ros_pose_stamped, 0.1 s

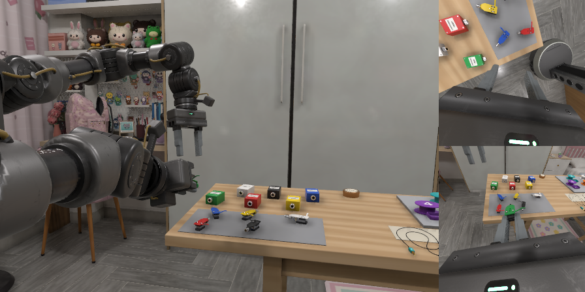R 453 275 160, 17 91 -37, 96 -6 28, 13. L 357 586 178, 14 -23 -96, -58 -81 11, 56. Camera 674 -374 348, -23 96 -15, 97 23 0
right_pose: {position: {x: 0.4528, y: 0.2752, z: 0.1604}, orientation: {x: -0.548, y: -0.621, z: -0.481, w: 0.287}}
right_gripper: {position: 0.0130}
left_pose: {position: {x: 0.3573, y: 0.5864, z: 0.1783}, orientation: {x: 0.945, y: -0.298, z: 0.101, w: 0.090}}
left_gripper: {position: 0.0560}

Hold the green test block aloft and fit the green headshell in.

right_pose: {position: {x: 0.4524, y: 0.2750, z: 0.1603}, orientation: {x: -0.548, y: -0.621, z: -0.481, w: 0.287}}
right_gripper: {position: 0.0000}
left_pose: {position: {x: 0.3707, y: 0.6053, z: 0.1651}, orientation: {x: 0.907, y: -0.402, z: 0.095, w: 0.083}}
